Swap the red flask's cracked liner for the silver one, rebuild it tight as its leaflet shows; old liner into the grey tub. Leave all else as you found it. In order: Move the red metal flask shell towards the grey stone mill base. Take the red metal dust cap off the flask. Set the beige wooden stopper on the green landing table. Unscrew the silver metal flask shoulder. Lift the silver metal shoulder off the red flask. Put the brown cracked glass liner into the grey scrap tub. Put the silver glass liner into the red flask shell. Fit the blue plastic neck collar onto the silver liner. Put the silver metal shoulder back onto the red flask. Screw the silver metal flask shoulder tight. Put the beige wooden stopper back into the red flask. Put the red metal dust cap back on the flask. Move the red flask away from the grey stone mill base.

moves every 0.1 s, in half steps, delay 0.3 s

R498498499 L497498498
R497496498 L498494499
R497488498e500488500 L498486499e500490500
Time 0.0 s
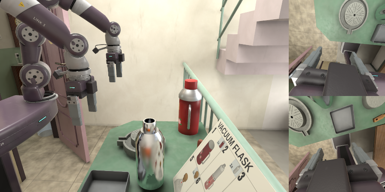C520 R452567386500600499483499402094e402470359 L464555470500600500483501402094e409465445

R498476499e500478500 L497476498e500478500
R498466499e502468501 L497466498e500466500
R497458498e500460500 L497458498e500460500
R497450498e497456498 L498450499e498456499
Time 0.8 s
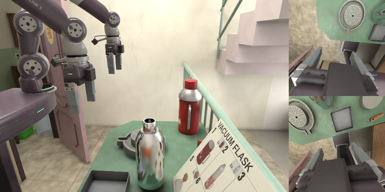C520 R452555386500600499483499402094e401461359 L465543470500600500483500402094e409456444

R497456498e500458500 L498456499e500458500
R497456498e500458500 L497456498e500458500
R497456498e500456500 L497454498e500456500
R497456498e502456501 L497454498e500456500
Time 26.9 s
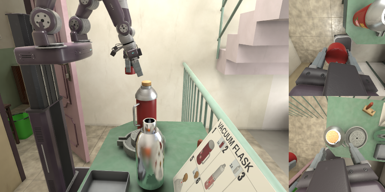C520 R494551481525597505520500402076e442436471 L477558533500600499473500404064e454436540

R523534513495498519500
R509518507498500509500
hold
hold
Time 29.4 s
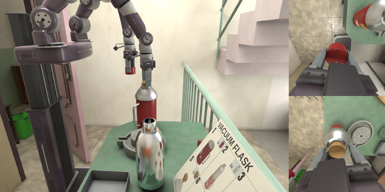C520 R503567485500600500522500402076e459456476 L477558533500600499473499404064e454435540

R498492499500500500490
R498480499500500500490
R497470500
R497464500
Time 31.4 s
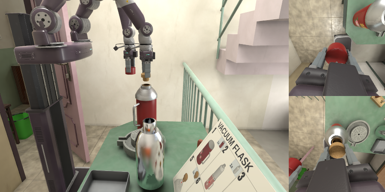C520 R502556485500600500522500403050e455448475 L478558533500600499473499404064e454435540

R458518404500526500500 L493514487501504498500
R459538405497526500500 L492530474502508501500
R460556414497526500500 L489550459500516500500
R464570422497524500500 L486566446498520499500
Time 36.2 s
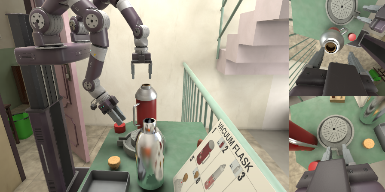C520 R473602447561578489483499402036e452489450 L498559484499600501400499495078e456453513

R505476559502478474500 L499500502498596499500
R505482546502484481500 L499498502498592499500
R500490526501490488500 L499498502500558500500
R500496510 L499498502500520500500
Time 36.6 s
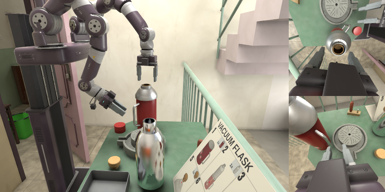C520 R474596462577564501501500400036e449493461 L503561485499600501408499538078e460459514

hold
hold
hold
hold
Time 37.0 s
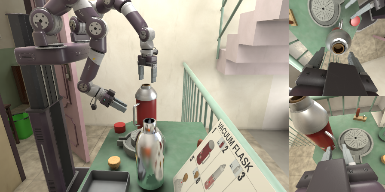C520 R475595466581558506507500400036e448495464 L504561485500600501427499568078e460459514

L495498504
R500498503
L495498504
hold
hold
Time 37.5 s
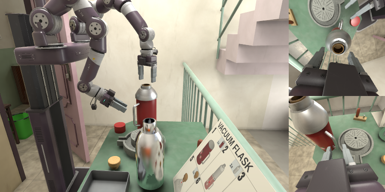C520 R475595466581558506507500400036e448496464 L503561485500600501427499568078e460459514

hold
R513512510500498500500 L493516502
R531528516500496500500 L486536505
R540532513 L489542504
R544530509 L496538502
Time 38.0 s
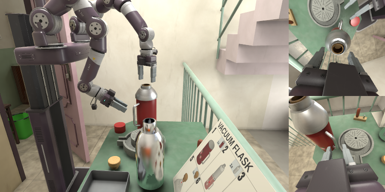C520 R475595466581558506507500400036e448495464 L503561485500600501427499568078e460459514

R541528506499500502500 L496522502
R534524506
R516512505 L497498500
hold
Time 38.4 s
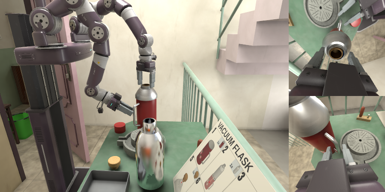C520 R484601469581558507509500400036e450501466 L502570486500600501427499568078e461464513

R497498500
hold
hold
R499498502500500500464 L498498503498500499460
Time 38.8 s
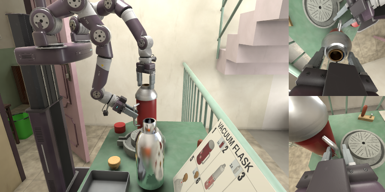C520 R489605469581558507509500400036e451503466 L501571485500600501427499568078e461464513

L498498503498500499460
L498498503500500500460
L497498500500500500490
L496498502500496500490
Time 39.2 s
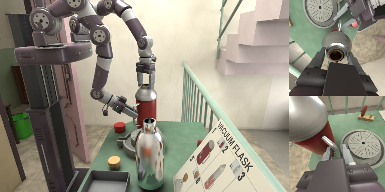C520 R489605469581558507509500400027e451503466 L501571486500600500427500568057e461464513

R498500503 L498498503500472500490
L499498502500448500500
L499496502500434500500
L499496502500430500500
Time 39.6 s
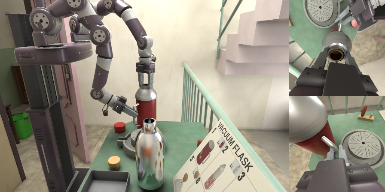C520 R489605469581558507509500400015e451503466 L501571486500600500425500566057e461464513

L499496502501416498500
L497496500501404498500
L497496500501400498500
L497498500500398500500
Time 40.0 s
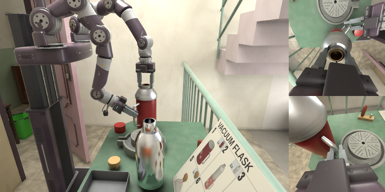C520 R489605469581558507508500400015e451503466 L501571486500600500402500521057e461464513

L499498502500398500500
L498498503500398500500
L496498502501398498500
L496498502501398498500
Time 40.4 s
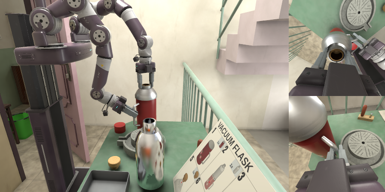C520 R488605469581558507508500400015e451503466 L502571486500600500415500447057e461464513

L496498502502398501500
L496498502502398501500
L496498502502398501500
L496498502503400500500
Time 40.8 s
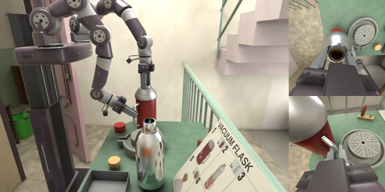C520 R488605469581558507508500400015e451503466 L502570486500600500477500403057e461464513

L496498502503396500500
L496498502502398501500
L496498502502400501500
R500500503 L493498502502398501500
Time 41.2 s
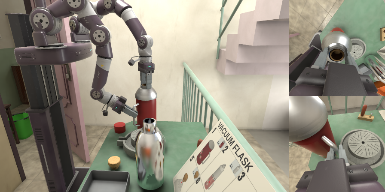C520 R488605469581558507508500400015e451503466 L502570486501600500553500415057e461464513

L494498501502398501500
L494498501502398501500
L496498502500398503500
L496498502500406503500
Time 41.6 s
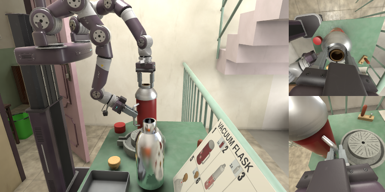C520 R488605469581558507508500400015e451503466 L502570486501600500597499477057e460464513

L496498502499442502500
L496498499499482502500
hold
hold
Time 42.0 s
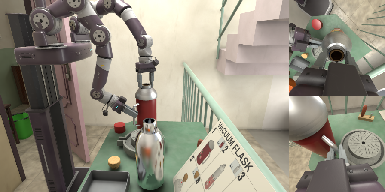C520 R488605469581558507509500400015e451503466 L502570486501600500589499547057e460464513

L497498500499500502513
hold
hold
hold
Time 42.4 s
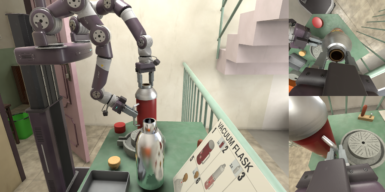C520 R488605469581558507509500400015e451503466 L501570486501600501587499550058e460464513

L499500502500508500500
L499500502500544500500
L497498500499584502500
L497498500499602502500
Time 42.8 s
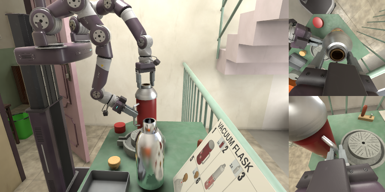C520 R488605469581558507509500400015e451503466 L501570486500600500587500549070e460464513

L499498502500602500500
L499498502500602500500
L498498503499602502500
L498498503499604502500
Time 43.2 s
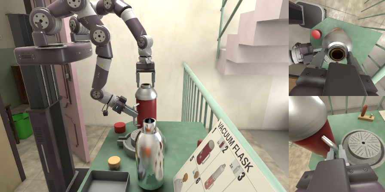C520 R488605469581558507509500400015e451503466 L501570485500600500599500489070e460464513

L499498502499602502500
L499498502499602502500
L499500502500602500500
L497498500498602499500
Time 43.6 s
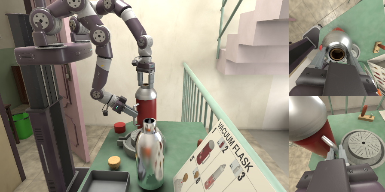C520 R488605469581558507509500400015e451503466 L501570486500600500563500422070e460464513

L497498500499602502500
L499498502499604502500
L499498502500602500500
L499498502500602500500
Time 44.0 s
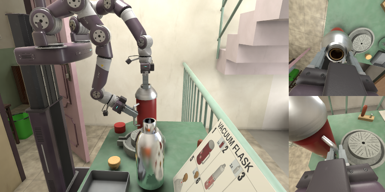C520 R488605469581558507509500400015e451503466 L501570485500600500490500401070e460464513

L499500502500604500500
L498500503499602502500
L496498502499604502500
L499498502500604500500
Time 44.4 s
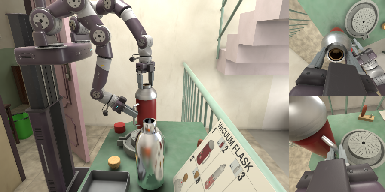C520 R488605469581558507509500400015e451503466 L501570485500600500423500436070e460464513

L499498502498604499500
L497498500500602500500
L499498502500602500500
L499498502499604502500
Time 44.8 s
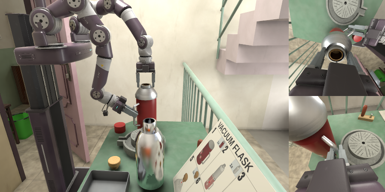C520 R488605469581558507509500400015e451503466 L501570486500600500401500511070e460465513

L499498502499596502500
L499498502498560499500
hold
L498498503500502500500
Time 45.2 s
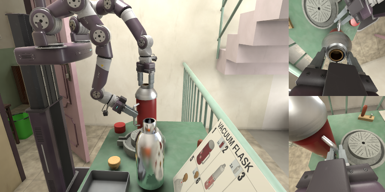C520 R488605469581558507509500400015e451503466 L501570486500600501436499577070e460465513

L499498502500500500460
L499498502500498500460
L497498500500498500460
L497498500500500500490
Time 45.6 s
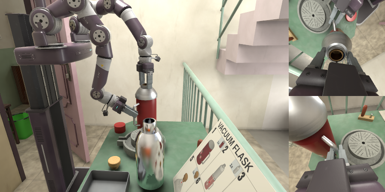C520 R488605469581558507509500400015e451503466 L501570486500600500451500587069e460464513

L497498500500494500490
L497498500500456500490
L497498500500416500500
L499498502500400500500
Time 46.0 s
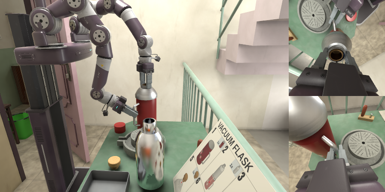C520 R488605469581558507509500400015e451503466 L501570486500600500450500587057e460464513

L499498502501400498500
L497498500501398498500
L497498500500398500500
L497498500500396500500
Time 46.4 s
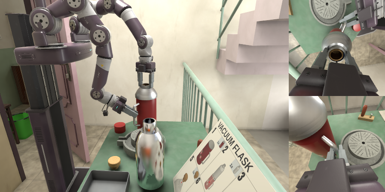C520 R488605469581558507509500400015e451503466 L501570486500600500409500542057e460464513

L496498502500398500500
L496498502500398500500
L497498500500396500500
L497500500502398501500
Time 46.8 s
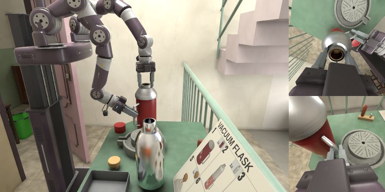C520 R488605469581558507509500400015e451503466 L502570486500600500406500466057e460464513

L497500500502398501500
L496500502500398500500
L496500502501396498500
L496500502503398500500
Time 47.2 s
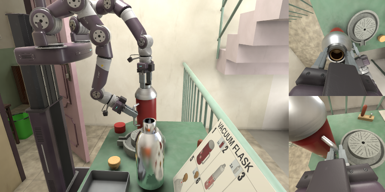C520 R488605469581558507508500400015e451503466 L502570486500600500458500409057e460464514

L497500500502398501500
L496500502502398501500
L496500502502396501500
L496500502502396501500
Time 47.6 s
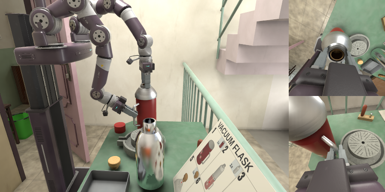C520 R488605469581558507508500400015e451503466 L502569486500600500534500406057e460464514

L494500501502396501500
L494500501502400501500
L494500501502398501500
L497500500500396503500
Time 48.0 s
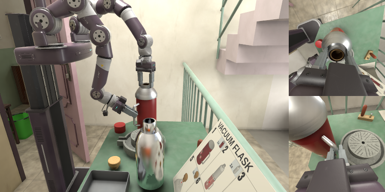C520 R488605469581558507508500400015e451503466 L502569486501600500591499458057e460464514

L497500500500406503500
L496500499499440502500
hold
hold
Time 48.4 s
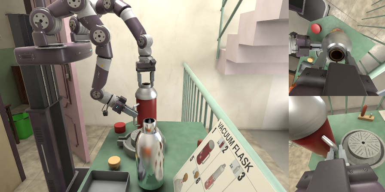C520 R488605469581558507509500400015e451503466 L502569486501600500594499534057e460464514

hold
L497500500499500502513
hold
hold
hold
